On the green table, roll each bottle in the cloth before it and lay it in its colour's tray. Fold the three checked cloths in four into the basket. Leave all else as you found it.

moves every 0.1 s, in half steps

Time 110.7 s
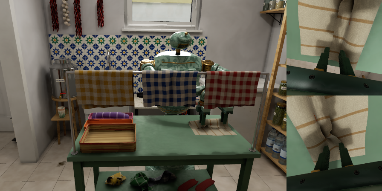C517 R599637547500600500505500400024e529580569 L633637549500600501495499600024e686581599

R500482500500500494500 L500484500
R500472500500500494500 L500474500
R502468502500500494503 L500468502500500500503
R502472502500500494500 L500472502
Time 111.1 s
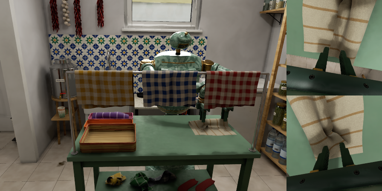C517 R599631547505600500505500400027e527577568 L633631549500600501495500600027e686578598

R502480502498500494500 L498480502500500502500
R506488502501500490500 L496490506499500508500
R510496505501500488500 L493496512499500514500
R516500507501500486500 L491500517499500516500
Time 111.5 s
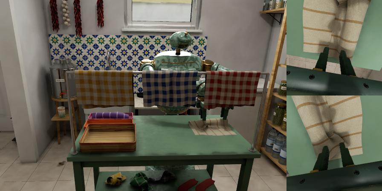C517 R601629548513599501505500400027e524578567 L632629551493600500495500600027e688578600

R521500508501500486500 L488500523499500516500
R525500510501500486500 L486502529499500518500
R527500512501500486500 L486502531499500518500
R529500510499500486500e504522506 L485500533499500516500
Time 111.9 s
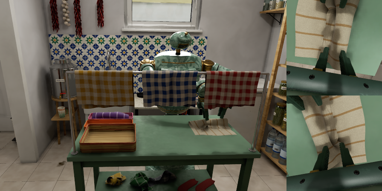C517 R606629550523597501505500400027e523581568 L629630557480598499495500600027e692579607

R529500510499500486500 L485502533501500516500
R527500510501500486500 L486502531501500516500
R525498508501500486500 L486500527499500518500
R519500507501500488500 L488500523499500518500
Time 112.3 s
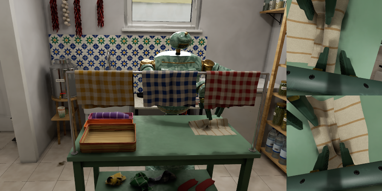C517 R612629552533594502505500400027e524585569 L626630563468595498495500600027e696580614

R516500507501500488500 L491500517501500516500
R508498503499500492500 L493500510
hold
hold
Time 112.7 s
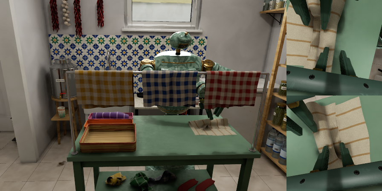C517 R614629552537593502505500400027e523587570 L625630565463593499495500600027e697580617

hold
L500504502
L500510504
L500512506
L500512506
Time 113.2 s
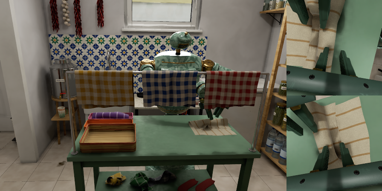C517 R614629552537593502505500400027e523587570 L625632565463593499495499600027e697581617

L500512504
L500510502
L500506496
L501504490
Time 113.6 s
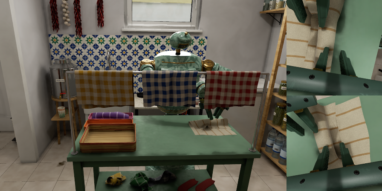C517 R614629552537593502505499400027e523587570 L625634565463593498495500600027e697582618

L501504486
L499504484
L499504482
L500504480
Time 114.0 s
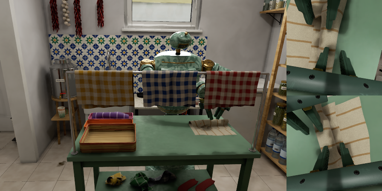C517 R614629552537593502505499400027e523587570 L625634562463593498495500600027e696582615

L502506476
L502506476
L500508476
L500508476
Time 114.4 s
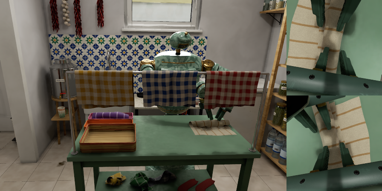C517 R614629552537593502505499400027e523587570 L626634557463593498495500600027e694583612

L502506476
L500500478
L500496478500500500497
L502498474498500500508
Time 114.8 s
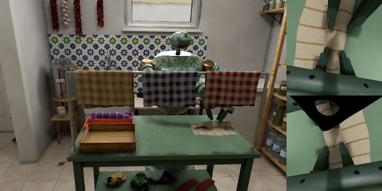C517 R614629552537593502505499400027e523587570 L626635552463593499495499600026e692584609

L502500474
L502502478
L502504480
L502504480
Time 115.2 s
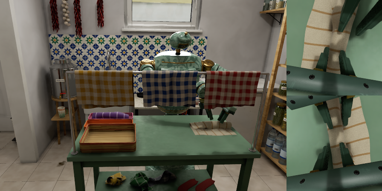C517 R614629552537593501505499400027e523587570 L626634546462593498495500600025e690584606

L501506484500500500500
L501506488
L500506494
L500506498
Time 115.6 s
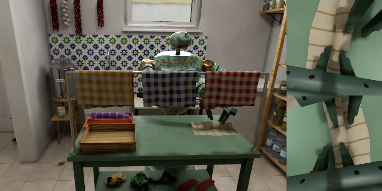C517 R614629552537593502505499400027e523587570 L626634543462592499495500600025e688585604

hold
hold
R502506504
R502512506
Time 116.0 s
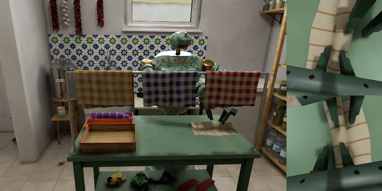C517 R614630553537593502505499400027e523587570 L626634543462593498495500600025e688585604

R501514508
R502514506
R502514506
R502512506 L500504502
